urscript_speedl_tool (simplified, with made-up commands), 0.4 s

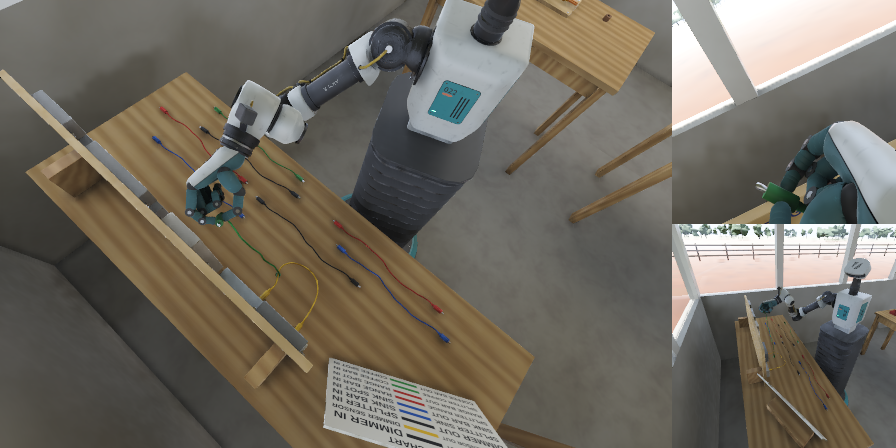R -150 557 219, 23 53 -82, -96 -1 -27, 2, tips 19 34 106, 19 58 108, 7 45 64, -10 42 56, -22 41 51. Base. Camera 1009, 10 92 38, 99 -11 0

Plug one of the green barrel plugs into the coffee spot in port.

speedl(in_tool([-0.001, -0.001, -0.003, 0.00, 0.00, 0.00]), a=5)
rq_move(253)
set_thumb([0.000, 0.000, 0.000])
set_index([0.000, 0.000, 0.000])
set_middle([0.000, 0.000, 0.000])
set_ring([0.000, 0.000, 0.000])
set_little([0.000, 0.000, 0.000])
set_base([-0.070, -0.194, -0.084])
